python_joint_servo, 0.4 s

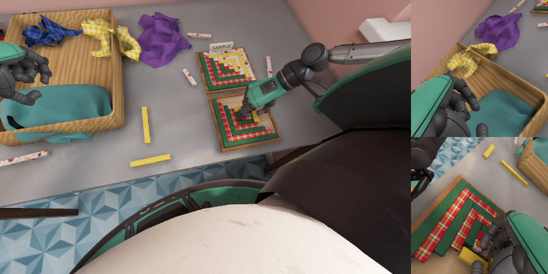R joints 52 102 -83 123 121 -39 -82, 280 -321 14, -1 -2 -100, 24 97 -2, 10, tips 17 29 106, 18 64 108, 6 44 74, -10 40 66, -21 39 59. L joints 73 66 -67 124 68 -62 25, 467 153 174, 0 -1 -100, -83 56 -1, 9, tips 18 -29 107, 18 -64 108, 7 -43 74, -10 -41 66, -21 -39 60. Torso joints 245. Base. Head -27 61. Camera 108 -30 492, 32 -23 -92, -46 -89 6
right.servo_j([0.904, 1.786, -1.446, 2.152, 2.115, -0.676, -1.433])
right.gripper.move(0.010)
right.move_thumb(0.017, 0.029, 0.106)
right.move_index(0.018, 0.064, 0.108)
right.move_middle(0.006, 0.044, 0.074)
right.move_ring(-0.010, 0.040, 0.066)
right.move_little(-0.021, 0.039, 0.059)
left.servo_j([1.275, 1.160, -1.162, 2.172, 1.191, -1.074, 0.433])
left.gripper.move(0.009)
left.move_thumb(0.018, -0.029, 0.107)
left.move_index(0.018, -0.064, 0.108)
left.move_middle(0.007, -0.043, 0.074)
left.move_ring(-0.010, -0.041, 0.066)
left.move_little(-0.021, -0.039, 0.060)
torso.move(0.245)
base.move(0.000, 0.000, 0.000)
head.move(-0.478, 1.058)

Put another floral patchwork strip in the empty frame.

right.servo_j([0.923, 1.783, -1.395, 2.166, 2.098, -0.726, -1.372])
right.move_index(0.018, 0.064, 0.107)
left.servo_j([1.275, 1.160, -1.163, 2.171, 1.191, -1.074, 0.433])
left.gripper.move(0.010)
left.move_index(0.018, -0.064, 0.107)
left.move_middle(0.007, -0.044, 0.074)
left.move_ring(-0.010, -0.040, 0.065)
